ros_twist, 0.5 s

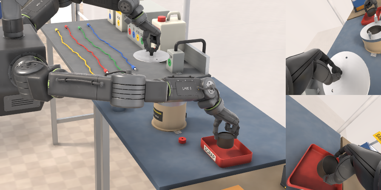R 661 -365 72, 0 0 -100, 97 -26 0, 34, tips 12 8 104, 12 71 105, 6 38 53, -8 36 47, -18 35 43. L 604 139 216, 0 0 -100, -87 49 0, 8, tips 14 -25 104, 13 -53 105, 6 -38 53, -9 -36 47, -18 -35 43. Base. Camera -124 -1529 836, 35 84 -41, 93 -37 2

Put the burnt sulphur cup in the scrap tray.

right_twist: {linear: {x: -0.002, y: -0.001, z: -0.051}, angular: {x: 0.00, y: 0.00, z: 0.00}}
right_gripper: {position: 0.019}
right_thumb: {thumb_x: 0.000, thumb_y: 0.000, thumb_z: 0.000}
right_index: {index_x: 0.000, index_y: 0.000, index_z: 0.000}
right_middle: {middle_x: 0.000, middle_y: 0.000, middle_z: 0.000}
right_ring: {ring_x: 0.000, ring_y: 0.000, ring_z: 0.000}
right_little: {little_x: 0.000, little_y: 0.000, little_z: 0.000}
left_twist: {linear: {x: 0.000, y: 0.000, z: 0.000}, angular: {x: 0.00, y: 0.00, z: 0.00}}
left_gripper: {position: 0.000}
left_thumb: {thumb_x: -0.001, thumb_y: 0.002, thumb_z: 0.000}
left_index: {index_x: 0.000, index_y: 0.000, index_z: 0.000}
left_middle: {middle_x: 0.000, middle_y: 0.000, middle_z: 0.000}
left_ring: {ring_x: 0.000, ring_y: 0.000, ring_z: 0.000}
left_little: {little_x: 0.000, little_y: 0.000, little_z: 0.000}
cmd_vel: {linear: {x: 0.000, y: 0.000}, angular: {z: 0.000}}
